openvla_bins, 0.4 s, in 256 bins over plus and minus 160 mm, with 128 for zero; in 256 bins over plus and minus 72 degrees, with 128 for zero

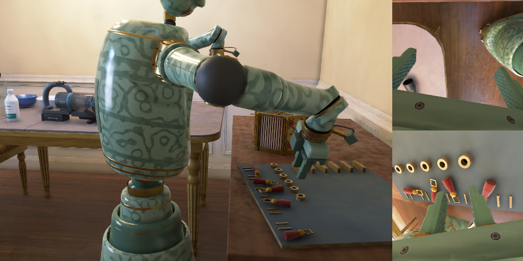R 270 100 923, -9 75 66, 5 66 -75, 31. L 93 -213 1601, 0 97 25, -34 23 -91, 110. Base. Camera 435, 1 -97 -25

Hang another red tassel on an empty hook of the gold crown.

101 126 177 145 167 173 73 128 128 128 128 128 128 255 128 128 128
